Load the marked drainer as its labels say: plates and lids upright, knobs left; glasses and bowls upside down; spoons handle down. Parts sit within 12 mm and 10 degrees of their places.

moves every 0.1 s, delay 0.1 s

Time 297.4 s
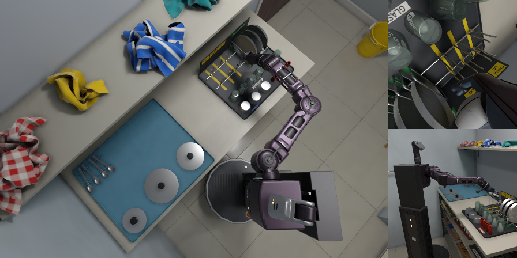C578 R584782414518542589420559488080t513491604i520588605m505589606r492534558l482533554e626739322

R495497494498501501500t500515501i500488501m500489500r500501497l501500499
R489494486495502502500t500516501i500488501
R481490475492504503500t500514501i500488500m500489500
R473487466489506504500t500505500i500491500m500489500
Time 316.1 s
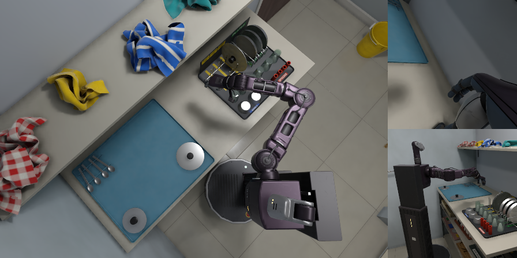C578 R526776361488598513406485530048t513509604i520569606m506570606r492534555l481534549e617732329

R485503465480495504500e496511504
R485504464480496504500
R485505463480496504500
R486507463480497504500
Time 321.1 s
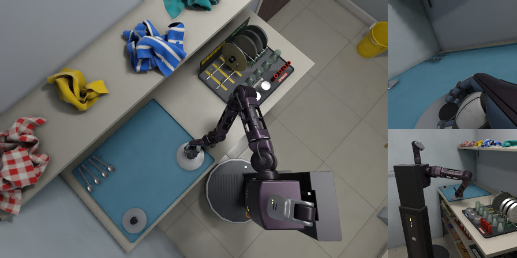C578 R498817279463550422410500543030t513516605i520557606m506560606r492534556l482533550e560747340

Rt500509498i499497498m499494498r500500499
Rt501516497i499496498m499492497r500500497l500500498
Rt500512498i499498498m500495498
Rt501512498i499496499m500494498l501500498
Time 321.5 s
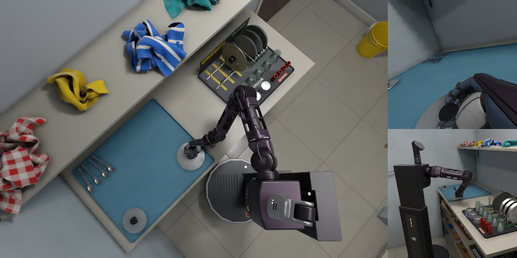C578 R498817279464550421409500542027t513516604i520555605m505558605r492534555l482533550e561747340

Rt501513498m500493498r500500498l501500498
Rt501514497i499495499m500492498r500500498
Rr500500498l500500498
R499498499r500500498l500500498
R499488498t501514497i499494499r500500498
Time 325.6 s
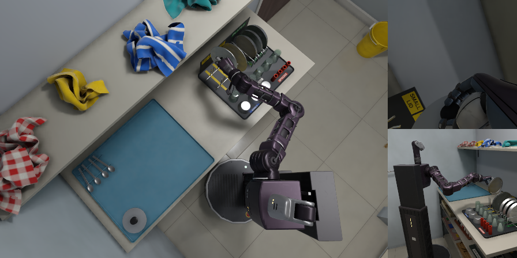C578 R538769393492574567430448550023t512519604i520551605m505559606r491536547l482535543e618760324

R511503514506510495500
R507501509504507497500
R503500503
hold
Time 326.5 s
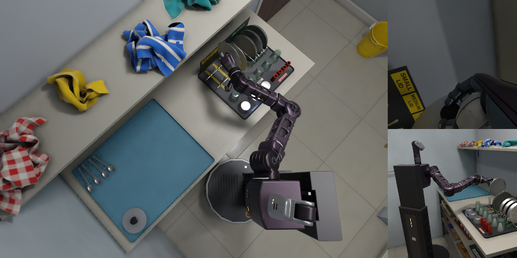C578 R543771399505569572434448555023t512519604i520551605m505559606r491536547l482535543e615762325

R499515500493501489500
R499519500490501487500e491486511
R498521501488501486500e488484513
R497521501486500485500e486482514
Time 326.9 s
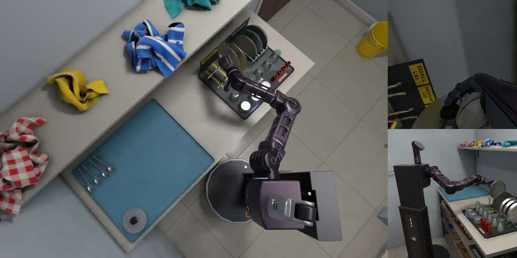C578 R543777400515574566429462559023t512519604i520551604m506559606r491536547l482535543e614758327

R497520500486500485500e485483513
R498519499487500486500
R498521499489500489500
R499524500493500493500
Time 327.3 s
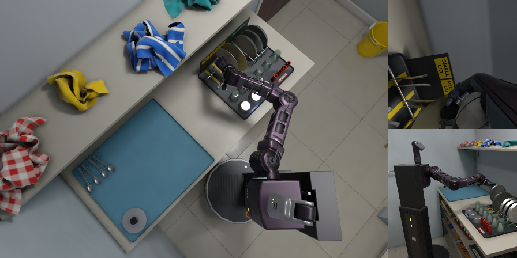C578 R543786400531580551424489564023t512519604i520551604m506559606r491536547l482535543e608752333

R499528499496500496500
R500530499
R499527499
R499521499e496508500
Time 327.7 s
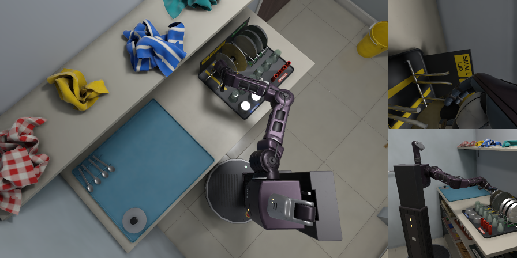C578 R543798400537581545424499565023t512519604i520551604m506559606r491536547l482535543e604751335

R499512498t501518495i499499500
hold
hold
hold
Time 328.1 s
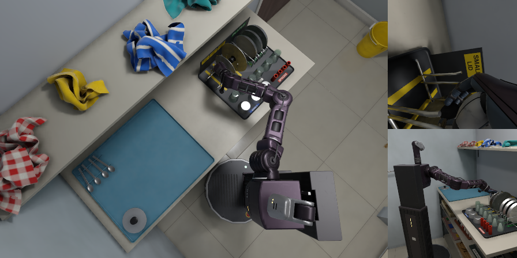C578 R543803400537581545424499565023t513519604i520551605m506559606r491536547l482535543e603753334

Rt500511498i500499500m499490496
Rt500502500i500499500m500498500
Rt500498500i500502500m500502500
Rt499496500i500504500m501504500
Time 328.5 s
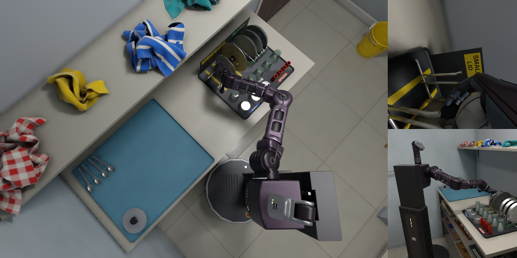C578 R543803400537582545424499564024t514518605i520551605m505560606r491536547l482535543e603753334

Rt499493499i500513500m500507499r500499501l500500501
Rt499488500i501520500m500511499
Rt500493500i500515500m500507499r500498505l500499503
Rt500497500i500507500r500499504l501498505
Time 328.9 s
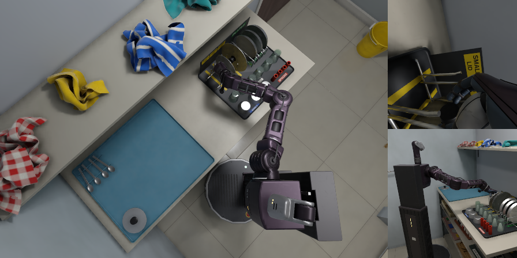C578 R543803400537581545424499565045t513509604i520566605m505569605r491535548l481535543e603753334

Ri500504500
Rt500501500i500503500r500501503l500500503
Rr500501503l500500501
Rr500500502l500500501
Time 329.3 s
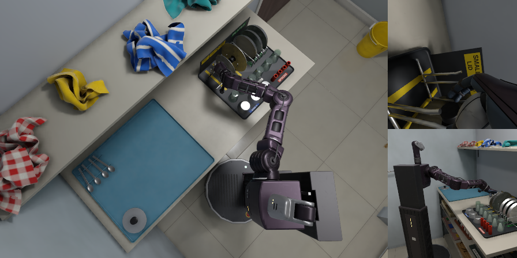C578 R543803400537581545424499564048t513509604i520569605m506570605r491534552l482533548e603753334

R498496499r500500502l500500501
R497486497
R495474495i499503500r500500501l501500501
R494462493r500499501
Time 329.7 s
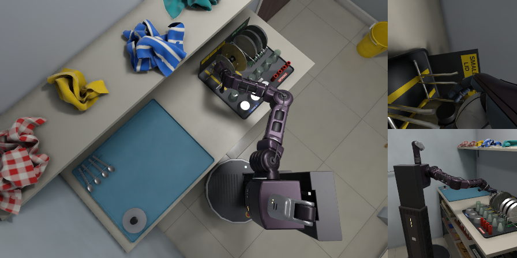C578 R543799399536581545423499564048t513509604i520570605m506570605r491535555l481533549e604752334

R490459489500499501500i500500501
R479464480499498504500i500498500
R468474471497496506500e490499504
R460482465496495507500e486497506
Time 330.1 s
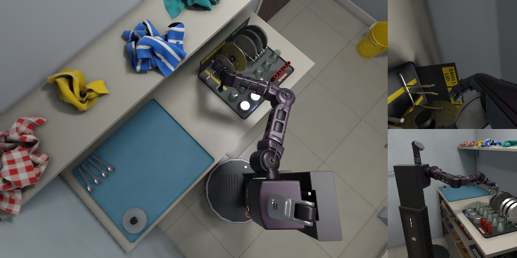C578 R537785394533583545422496563049t513509604i520570605m506570605r491534556l482533550e604749335

R457489462495494507500e485492507
R457493461495494508500e484491507
R459494460494494508500
R460495459493494508500
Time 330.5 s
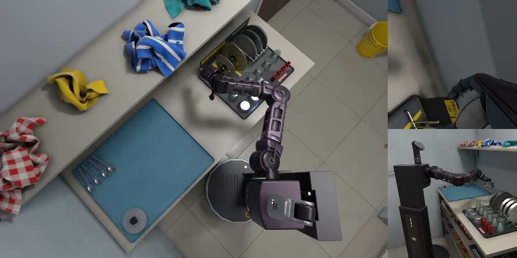C578 R520781379520589542418492557048t513509604i519570605m506570605r491534556l482533550e598747337

R460496459492493508500
R461497458491493508500
R462498457491494508500
R463499456490494509500
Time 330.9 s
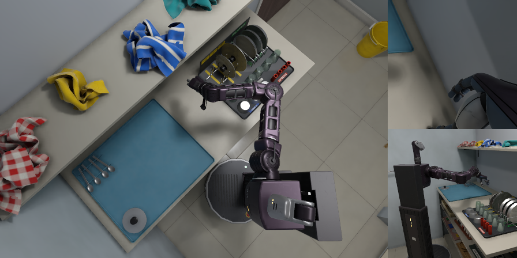C578 R504780362507594532414489550048t513509604i519570605m506570605r491534556l482533550e590744340

R464500456490493509500
R465501455489493508500
R467502455488494508500
R468502454487494508500
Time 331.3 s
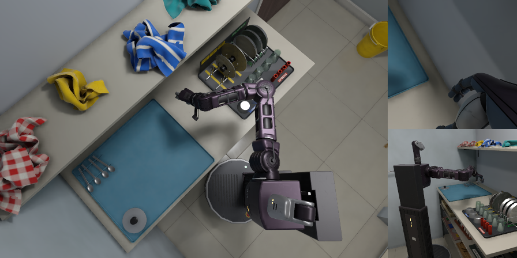C578 R489780344494598519412486545048t513509604i519570605m506570605r491534556l482533550e580741341

R469503453487494508500
R470503453487494508500
R470504452486495507500
R471505451485495507500
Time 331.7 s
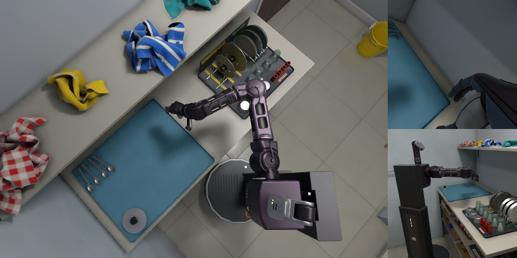C578 R476781325482598500410484540048t513509604i519570605m506570605r491534556l482533550e569737342

R473506451484496507500
R474506451484496507500
R475506451483496506500
R475506450483496506500
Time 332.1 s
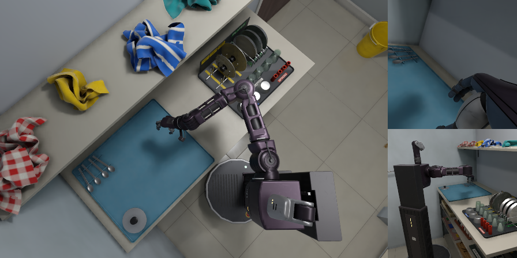C578 R465784305475594477409485538048t513509604i519570605m506570605r491534556l482533550e557735340

R475506450482497506500
R476506450482498505500
R477507450482499505500
R477508449481499505500e465505483
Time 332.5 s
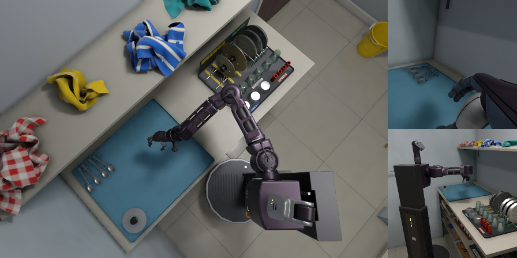C578 R456786287470585457408487538048t513509604i519570605m506570605r491534556l482533550e544736335

R477508448480500504500
R478508449480500504500
R479509451481501503500
R481508455482501503500
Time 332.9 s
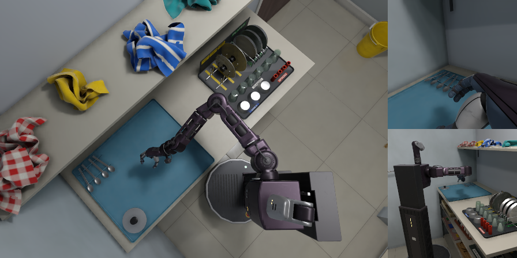C578 R446789263466567434409494540048t513509604i519570605m506570605r491534556l482533550e530741328

R484507462485502502500
R489505472489502501500
R493503482493501501500
R497501491
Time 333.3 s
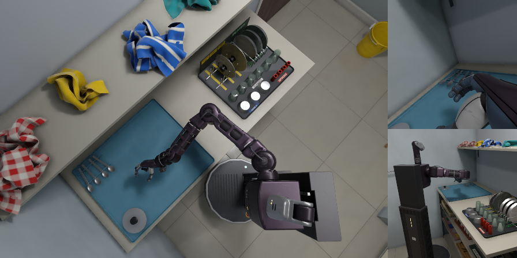C578 R440791250464553423409500543048t513509604i519570605m506570605r491534556l482533550e523753319

hold
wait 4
R502499499
hold
hold
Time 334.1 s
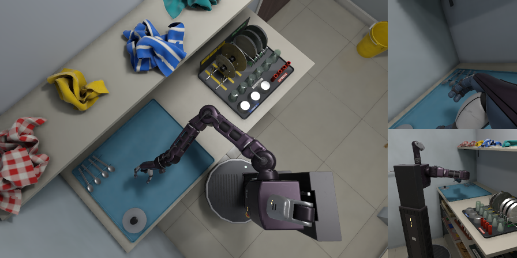C578 R439792248463551422410500543048t513509604i519570605m506570605r491534556l482533550e522755318

R501499499499500500500
hold
hold
B501506500
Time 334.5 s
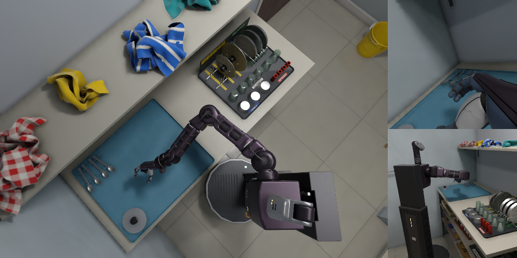C578 R439791248463550422410501543048t513509604i519570605m506570605r491534556l482533550e522755318

B505518501
B509533502
R499500494501500500500 B511545502
R499500495 B513553502
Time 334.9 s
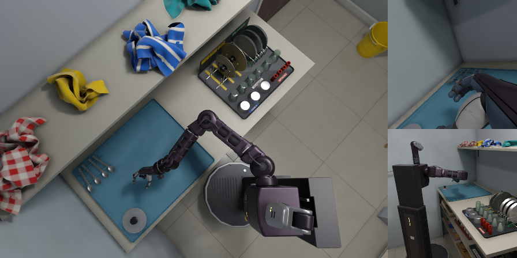C578 R437791238464550421409501542048t513509604i519570605m506570605r491534556l482533550e520755310

B514556502
B514553503
B511545502
B508534502
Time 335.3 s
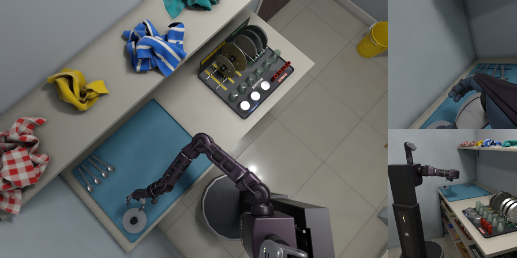C578 R431791214464551422409500542048t513509604i519570605m506570605r491534556l482533550e514755287

B505520501
hold
hold
hold
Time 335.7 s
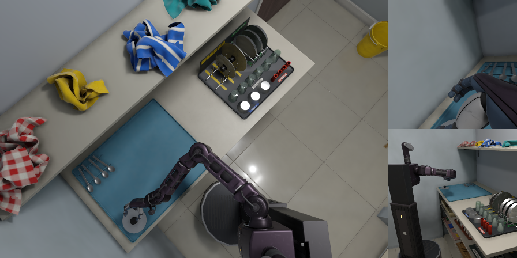C578 R429791204464551421409500542048t513509604i519570605m506570605r491534556l482533550e511755276

hold
hold
hold
hold
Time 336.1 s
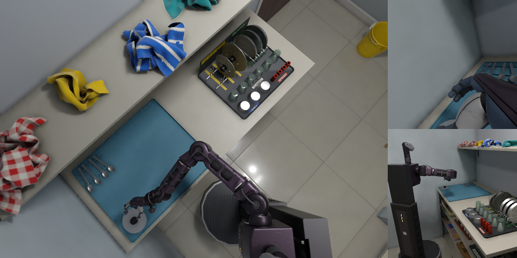C578 R429792205464550421409500542048t513509604i519570605m506570605r491534556l482533550e511755277

hold
R501507498
R501515497
R500521496
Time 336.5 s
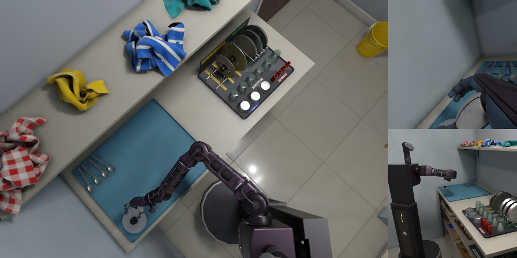C578 R429792205464550421409500542048t513509604i519570605m506570605r491534556l482533550e511756276

R500523497
R500520497500501501500
R501515498
R501508498
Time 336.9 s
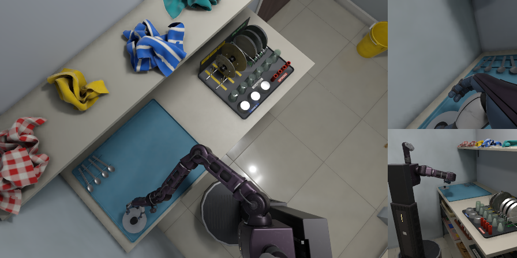C578 R429802204464550421409500542048t513509604i519570605m506570605r491534556l482533550e512762274

hold
hold
hold
R499506496
R497513492
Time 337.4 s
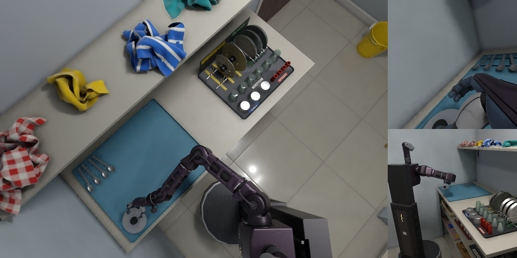C578 R429803204463550422409500542048t513509604i519570605m506570605r491534556l482533550e512764273

R495521487
R494524485
R494522485
R494517485
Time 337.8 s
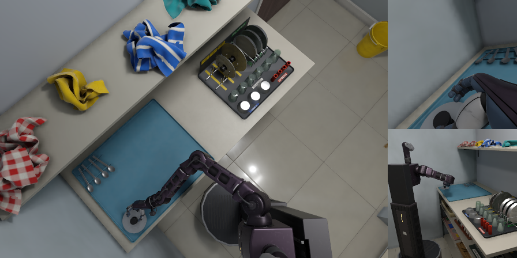C578 R427811200463550421409500542048t513509604i519570605m506570605r491534556l482533550e511770268

R495512487
R496508489
R498503493
R500500496
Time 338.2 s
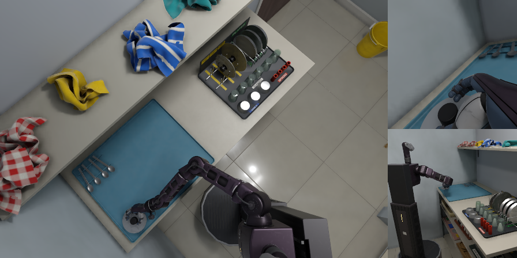C578 R424817194463550421409500542048t513509604i519570605m506570605r491534556l482533550e509775262

hold
hold
Rt500505500i500495500m500495500
hold
Rt500505500i500495500
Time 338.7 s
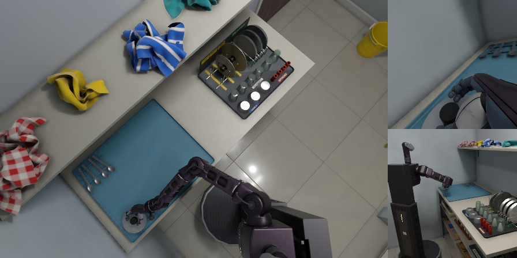C578 R424817194463550422409500542044t513511604i519567605m506568605r491534556l482533550e509776261

Rt500504500i500495500m500495500
Rt500504500i500496500m500495500
Rt500504500i500495500
Rt500504500i500496500m500495500
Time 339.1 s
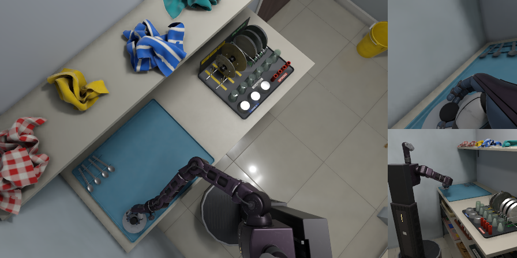C578 R424817194463550422409500542033t513516604i519562605m506562605r491534556l482533550e509776261

Rt500504500i500496500m500495500
Rt500499500i500496500m499500500
Ri500496500m500501500
Ri500498500
Rt500509499m500496499r500500499
Rt501515497i500497499m500493498r500500497l500500498
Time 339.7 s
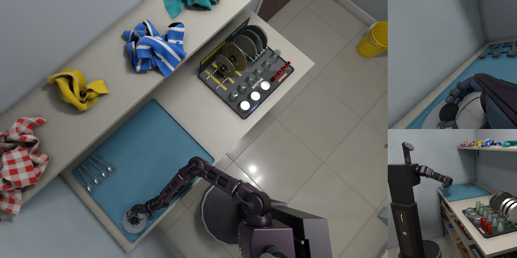C578 R424816194463550422409500542031t513515605i520556605m505561605r491534556l482533550e509776261

Rt501511498i500498499m500495499
Rt501510498i500496499m500494499
Rt501511498i499496499m499493498r500500498l501500498
Rt501512498m499492498r500500498
Rt501514497i499495499m499491497r500500498l501500498
Rt501515496m500490497r500500498l500500498
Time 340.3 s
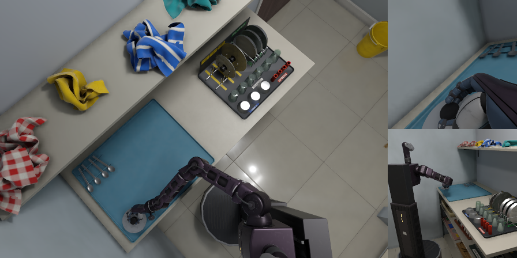C578 R424816194463550422409500542026t513519604i520555605m505560605r492533552l483533547e509776261

Rt502517496i499494499m500489497r500500498
Rt502518495i499494498m500489496r500500498l500500498
R500501499r500501498
Rl500501499
R500501500i499496499l500501499
hold
Rm500488496r500501499l500501499
hold
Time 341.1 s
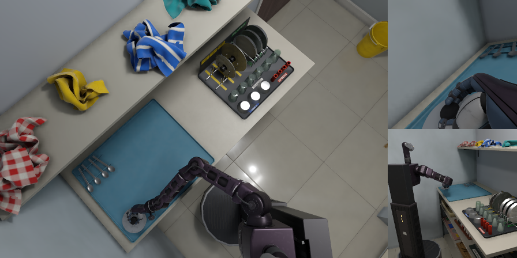C578 R424816194463550422409499542024t513519604i520552604m505560605r492535548l482535543e509776261

R500499499
R500490499
R500478500
R501464505501500500500i499497499r500501499
R502457512503500499500
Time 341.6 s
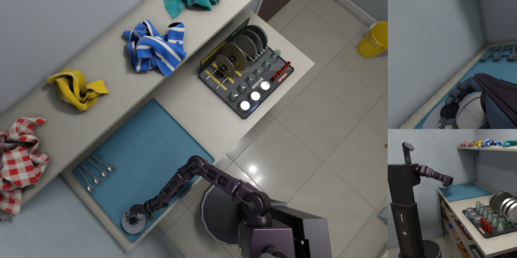C578 R424811194463550422409500543024t513520604i519553604m505560605r492535548l482535543e508773262

R502456525505502498500
R502461538507503496500e503454528
R502466546509503496500e508452529
R503468550510503496500
